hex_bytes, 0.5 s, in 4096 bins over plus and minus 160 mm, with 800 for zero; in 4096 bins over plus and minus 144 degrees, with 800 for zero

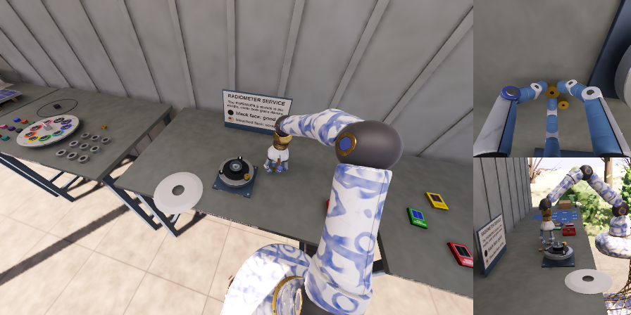R 177 626 491, 0 100 -1, -80 0 61, 19, tips 0 -17 146, 15 9 146, -15 9 147. Base. Head 17 48. Camera 673, 0 74 67, 100 0 0

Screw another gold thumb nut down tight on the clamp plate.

8E2AA55888037FC524F94800800800800800800800800800800800800800800
